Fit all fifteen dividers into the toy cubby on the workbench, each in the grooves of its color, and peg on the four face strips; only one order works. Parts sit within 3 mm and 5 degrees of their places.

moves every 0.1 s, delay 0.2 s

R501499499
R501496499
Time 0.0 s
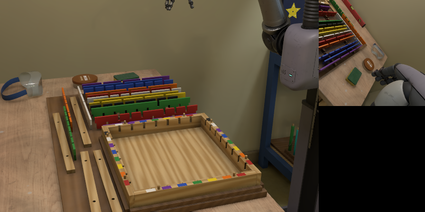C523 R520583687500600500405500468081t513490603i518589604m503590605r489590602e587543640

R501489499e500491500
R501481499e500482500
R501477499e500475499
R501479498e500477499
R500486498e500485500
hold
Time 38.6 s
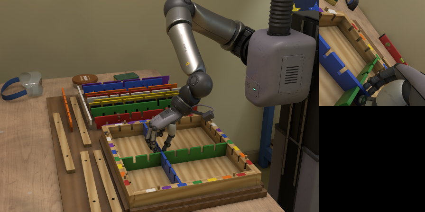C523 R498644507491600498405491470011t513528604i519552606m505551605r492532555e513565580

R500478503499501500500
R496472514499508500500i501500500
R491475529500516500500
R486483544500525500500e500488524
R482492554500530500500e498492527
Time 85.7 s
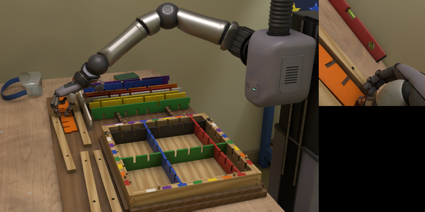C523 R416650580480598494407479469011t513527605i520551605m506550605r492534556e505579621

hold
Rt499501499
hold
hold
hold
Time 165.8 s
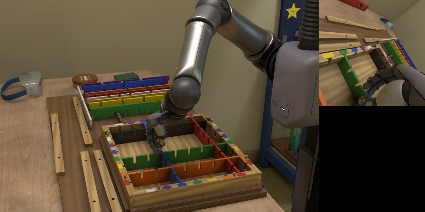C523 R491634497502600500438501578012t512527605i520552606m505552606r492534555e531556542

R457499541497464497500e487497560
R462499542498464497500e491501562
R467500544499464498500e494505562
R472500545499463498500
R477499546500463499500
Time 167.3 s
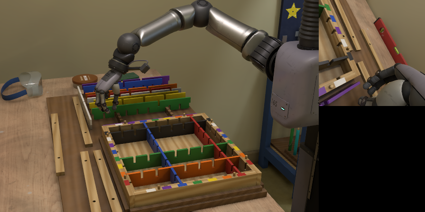C523 R460634557507600506425509434012t512527605i520552606m505552606r492534555e534576612

R508499556497462502500
R513499557496463502500
R519499558495463502500
R523499560494463502500
R527499562494463502500
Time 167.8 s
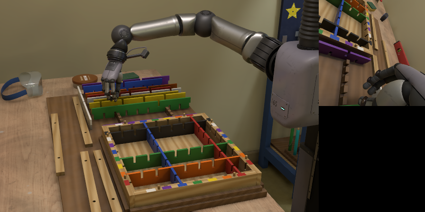C523 R464634581502600503470503405012t512527605i520552606m505552606r492534555e539586620

R527499559493465501500
R526501555494467500500
R521504544496473499500
R515509530498481499500
R509510517499489499500
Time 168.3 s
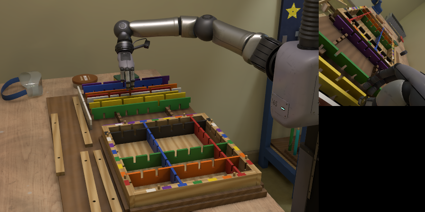C523 R474635606501600493518493402012t512527605i520552606m505552606r492534555e539589621

R505507508
hold
R501500499501499500500
hold
hold
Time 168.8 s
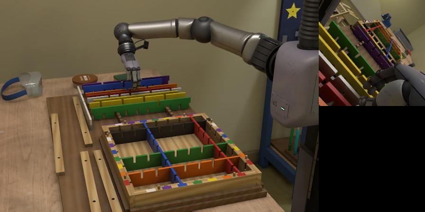C523 R477637610502600492528492404012t512527605i520552606m505552606r492534555e538590620

R501499499
hold
R501501499498500499500
R501506500495500498500
R500510500493500498500
R500514500492500498500
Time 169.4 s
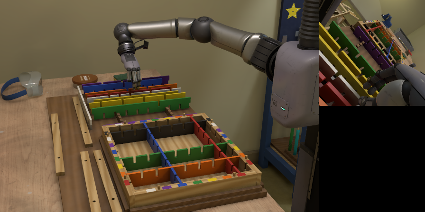C523 R477638610503599490528490405012t512527605i520552606m505552606r492534555e537590619

R501514500494500498500
R501513499
R501510499
hold
hold
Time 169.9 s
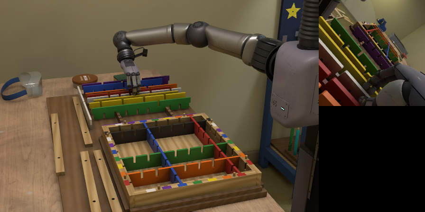C523 R477644610506598483528482406011t512528604i520552606m505552606r492534555e534593616

Rt500498500
hold
hold
Rt500503501i500494500m500494500
hold
Rt500504500i500493499m500494499
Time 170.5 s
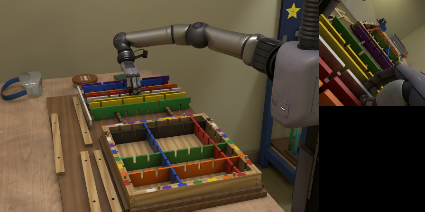C523 R477644610505598483528482406008t513530604i520551606m505550606r492534555e533594616

Ri500494500
Rt501509497i499496498m500497498
Rt502516494i498493497m500494497r500500498
Rt502521491i497491495m499491495
Rr500500497
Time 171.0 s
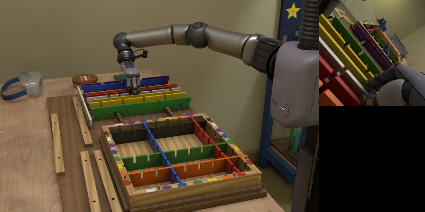C523 R477644610505598483528482406002t513532605i520546606m505546605r492534555e533594616

Ri498490496
Rt503519492r500500498
Rr500500498
hold
Rr500500498
hold
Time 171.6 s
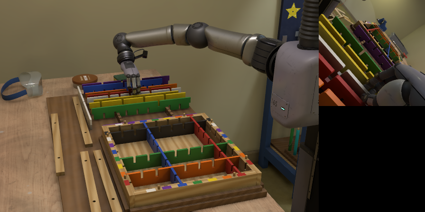C523 R477644610506598483528482406001t512533604i520546606m504546605r492534550e533594616

Rr500498501
hold
hold
Rr500498501
Rr500498501
Rr500498501
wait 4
R501488499
R501475499
R501462499
R502457497500501500500
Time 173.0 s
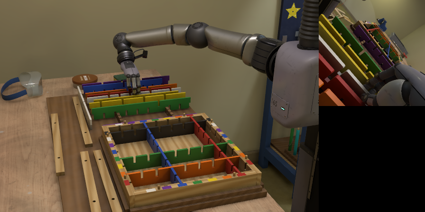C523 R476643610505598483528482406001t512533604i520546606m504546605r492529552e534593617

R502459486500506500500
R503466471501512500500
R504478452501520500500
R505488437501526500500
R505495427501530501500
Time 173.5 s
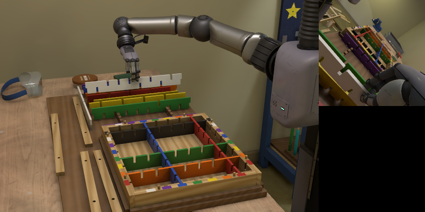C523 R477627605504599483520483403001t512533604i520546606m504546605r492529552e541588622

R505498423501531501500
R505498422501531501500
R505499423501531500500
R505499423501532500500e496499498
R505499423501532500500
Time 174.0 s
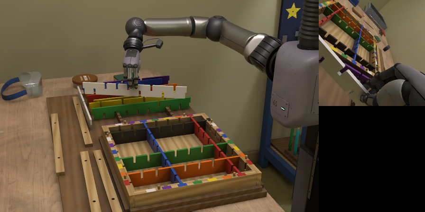C523 R478626575497599486478486403001t512533604i520546606m504546605r492529552e551591628

R505499423501532500500
R505499423501531500500
R505500423501531499500
R504500423500531499500e459456449
R504500423500531499500e458457437
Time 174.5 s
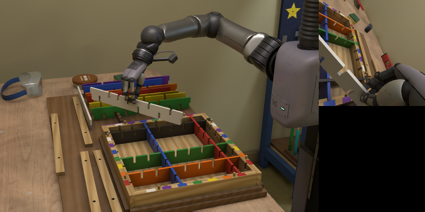C523 R479625543493599492437489423001t512533604i520546606m504546605r492529552e541581621

R504500424500531499500e460462426
R504501428500529499500e466469422
R504503436500527499500e474478424
R503509453499520500500
R503513470499513500500
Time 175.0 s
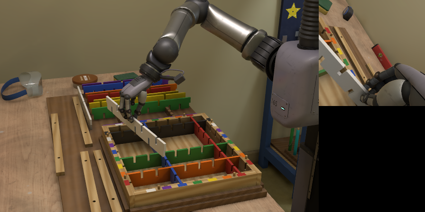C523 R480626512493600497410492457001t512533604i520546606m504546605r492529552e525566591

R502511486
hold
R501501498
R501500499
hold
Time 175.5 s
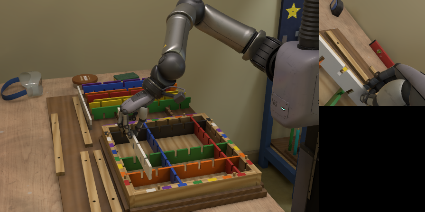C523 R480630502493600497404492472001t512533604i520546606m504546605r492529552e522565581

hold
R501503500500500501500
R501507499500500502500
R502510499
R502511499
R501512499
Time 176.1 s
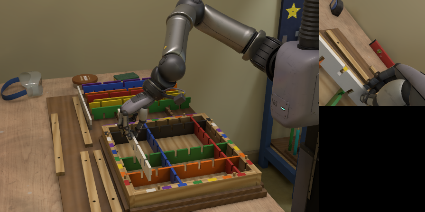C523 R480631502491600497405491472001t512533604i520546606m504546605r492529552e521566580

R501513500
R501510499
hold
hold
hold
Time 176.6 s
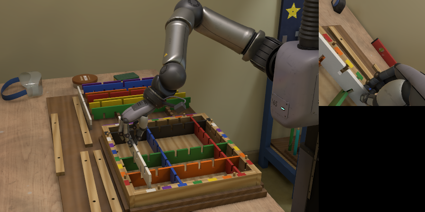C523 R480636502491600497405491472001t512533604i520546606m504546605r492529552e520568579

R501501500499501500500
R502504500
R502507500
R502508500
R501507499
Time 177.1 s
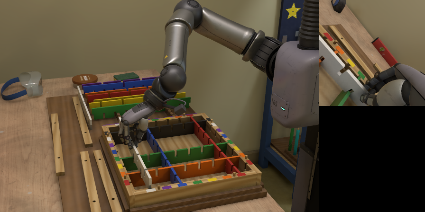C523 R480638502491600496404490472001t512533604i520546606m504546605r492529552e520568579

R500505498
hold
R499502498
hold
R499500500501500501500
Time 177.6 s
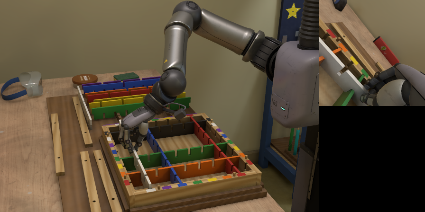C523 R480640501491600497404491472001t512533604i520546606m504546605r492529552e519569578

R500500501
R500500502
R501500501501500500500
R502499501
hold
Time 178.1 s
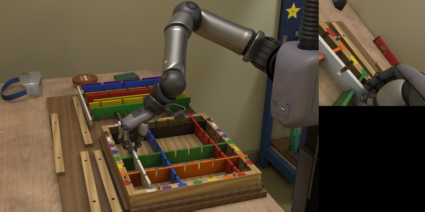C523 R480641502491600497404490472001t513533604i520546605m504546605r492529552e519569578

hold
hold
R501500500
R501502499499500500500
R500504499
R500506499
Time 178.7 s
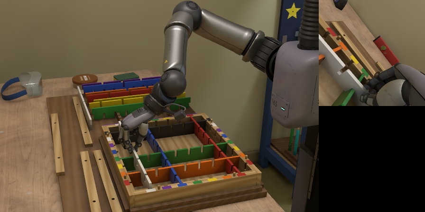C523 R480641502491600498404490472001t513533604i520546606m504546605r492529552e519569578

R500506499
R501506500
R501506500
R501506500
hold
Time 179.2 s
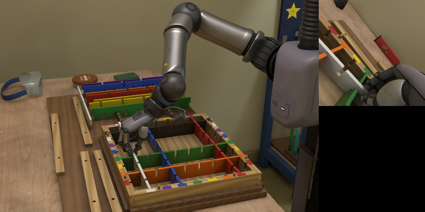C523 R480643502491600497404490472001t513533604i520546606m504546605r492529552e519570578

R501502499
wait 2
Rt502515494i498493497m500493496r500500501
Rt501505498i499497499m500498499
Rt500499500i500501500m500501500r500500499
Rt500498500i500502500m500502500r500500499
Rt500497500i500503500m500503500
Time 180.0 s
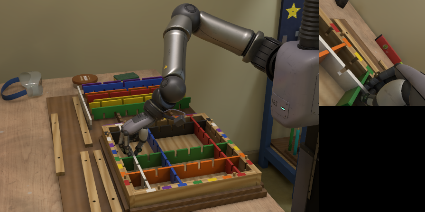C523 R480644502491600497404490472003t512532604i520547606m504547605r492529553e518571577

Rt500497500i500503500m500503500
Ri500503500
Ri500503500r500502502
Rr500503502
Rt500499500i500501500m501501500r500503502
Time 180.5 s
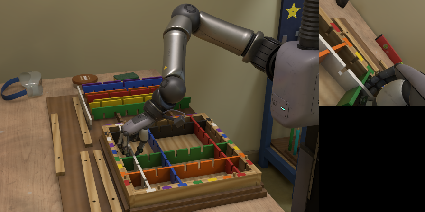C523 R480645502491600497404490472010t512528604i520551606m504551605r492530552e518571577

R501497500r500502502
R501486500e502497506
R501474502500498500500r500501501
R504469513500490500500
R508472526500480500500
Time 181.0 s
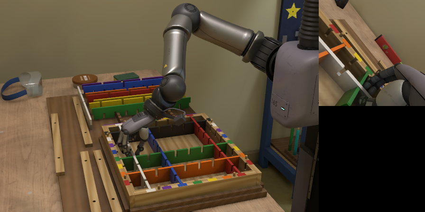C523 R480641502491600497405490472012t512527604i520552606m505552605r492533555e519570579

R511482538500471500500
R513491545500465499500
R514498548501462499500e530518566
R514499547501461499500e531525561
R513499546500461500500
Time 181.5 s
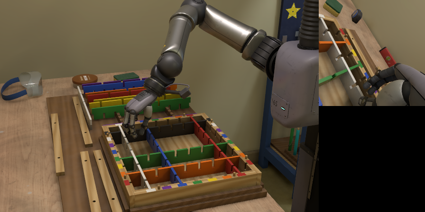C523 R484634517494600494423491437012t512527604i520552606m505552605r492533555e529570602

R512499545500462500500
R513500546500462501500
R514500547500461500500
R514499547500460500500
R514499547500459500500
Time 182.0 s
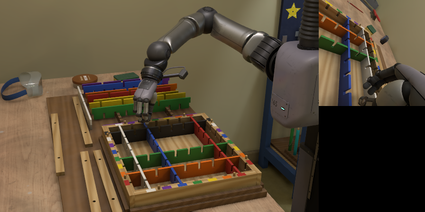C523 R490634537498600492467492406012t512527604i520552606m505552605r492533555e541584621

R514500545500461500500
R513502542501463500500
R510509533501472500500
R506515521501481500500
R503514510501490500500
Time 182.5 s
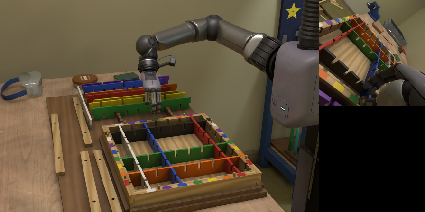C523 R495635556502600491520491402012t512527604i520552606m505552605r492533555e546590626

R502508504
hold
hold
hold
hold
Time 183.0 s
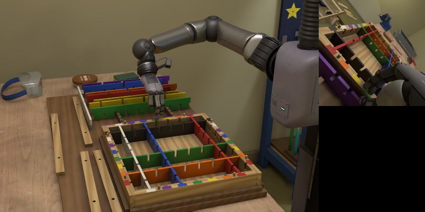C523 R496639559502600492528492404012t512527604i520552606m505552605r492533555e546590626

R500500500496500499500t501502500i500498500
R499500501490500497500t501508498i499495499m500497499r500500499
R498501503483501494500t501503499i500497499m500499499r500501500
R498502505477501493500t501509497i499495498m500495498r500501499
R498503506474501492500t500497501i500501500m500500501r500500501
R498503506473500492500
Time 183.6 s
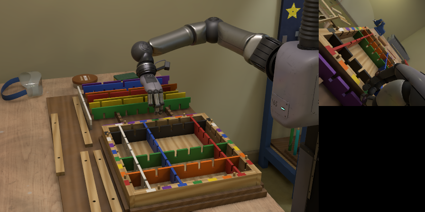C523 R496639559508597476527475407003t513533603i519548604m505549604r492534555e547592626

R499502505478500493500i501503501
R499501503483500495500
hold
hold
R501500499499500500500
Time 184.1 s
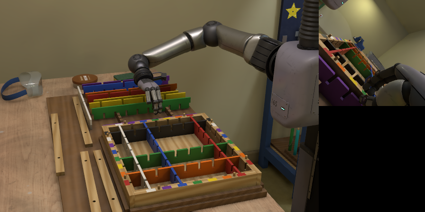C523 R495640561515584448523446419008t513529604i520550605m505550605r492534556e546595626

hold
hold
R500499499
R500502499
R501506499
R501510499
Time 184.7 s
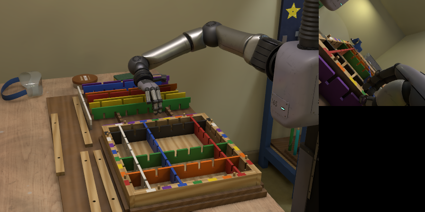C523 R495640560515584447523445420008t513529604i520550605m505550605r492534556e546595626

R501510499
R500508499
R500506499
R500505500
hold
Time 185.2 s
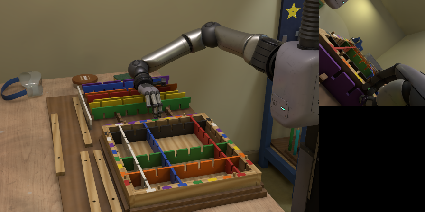C523 R495644560516584447523445420008t513529604i520550605m505550605r492534556e545596626

R501501501
R500500502
R500500503
R500500503
R500500503
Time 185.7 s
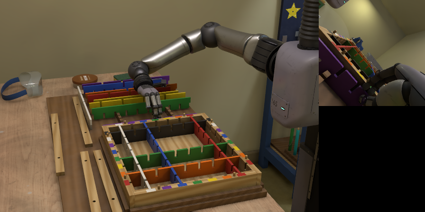C523 R495645561515584447523445420008t513529604i520550605m505550605r492534556e545596625

R499500503
R499499502
R500498500
R501497499m500499500
R501496498
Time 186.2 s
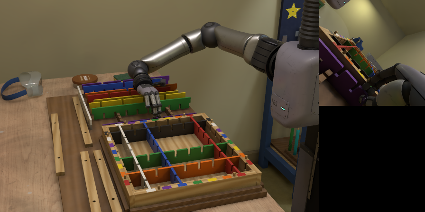C523 R495645563515584447523445420008t513529604i520550605m505550605r492534556e545596626

R501497497
R501498496
R501500496
R501503497501500500500
R501505497505500501500
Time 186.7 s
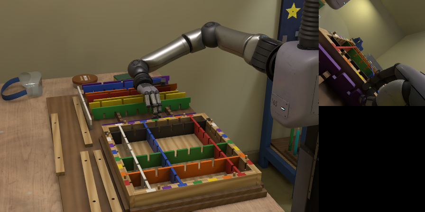C523 R495644562515584447523445420008t513529604i520550605m505550605r492534556e545596626

R501504498509500503500
R501503498513500504500
R501502498515500505500
R501501498513500504500
hold
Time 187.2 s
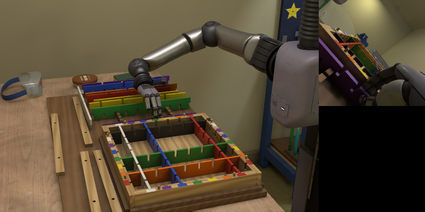C523 R495646562512590459525457413008t513529604i520550605m505550605r492534556e546595626

hold
hold
hold
Rt500504500i500496500m500495500
hold
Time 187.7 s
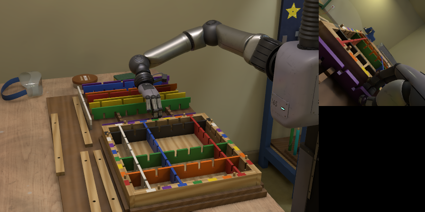C523 R495646562511593465526463411008t513529604i520550605m505550605r492534556e546594626

Rt500504500i500495500m500495500
Rt500499500i500495500m500500499
Rt500504499i499499500m500497499
Rt501509497i499498499m499496498r500500498
Rt501514495i498497497m499494497
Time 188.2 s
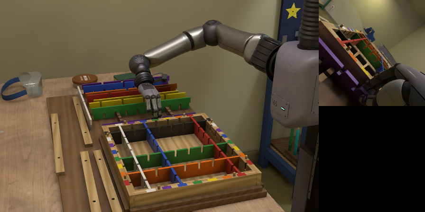C523 R495646562511593465526463411004t513529605i521546606m506546605r492534556e546594626

Ri499496498r500500497
Rt501512496i499495498m500493497
Rr500500498
Rr500500498
Rr500500498
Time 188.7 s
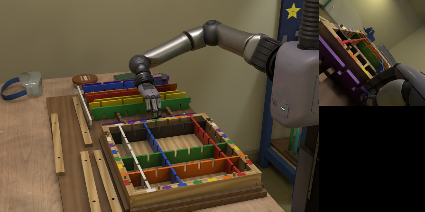C523 R495646562511593465526463411002t513532604i520546605m506546606r492534552e546594626

hold
Rr500500498
R501498499
R501492499
R501483499r500501498
R501474499
R501468499
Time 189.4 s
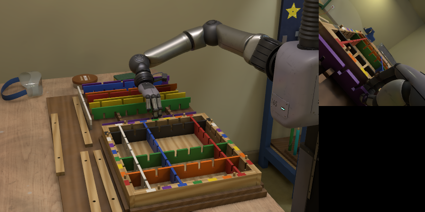C523 R495644562511593465526463411002t513532604i520546605m506546606r492534549e546594626

R501470499
R501475499r500501499
R500484499
hold
hold
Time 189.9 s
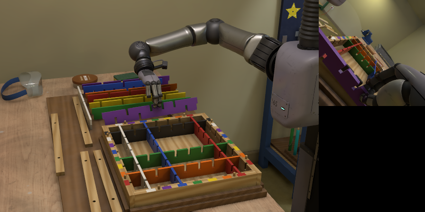C523 R495633561510593465526463411002t513532604i520546605m506546606r492535547e548593627

R501499499
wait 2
Rt501516494i498492497m499490495
Rt502519492i498491496m499489494
hold
Rr500501500
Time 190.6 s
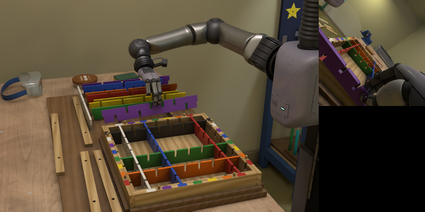C523 R495633561511593465526463411001t513532604i520546605m506545606r492536547e548593627

Rt501520492i498492497
hold
hold
Rm497491495r500498502
hold
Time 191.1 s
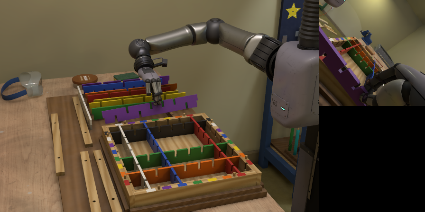C523 R495633561511593465526463411001t514532604i520546605m508545605r492537547e548593627

Rt501519492
Rr500498502
hold
Rr500498501
hold
hold
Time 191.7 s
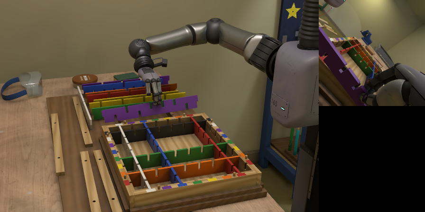C523 R495633561511593465526463411001t513532604i519546605m507545606r492532550e548593627

hold
R501488498
R502478494502500501500
R508476477505499503500
R516483457510498505500
R522491439513497507500e483484487
R525496431515497508500e476479480
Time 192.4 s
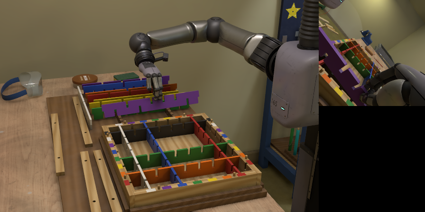C523 R497626556509595470528468409001t513532604i519546605m507545605r492532550e547590626

R525499430515497508500
R524502434514497507500
R519508449511498506500
R513513466507499504500
R507511483
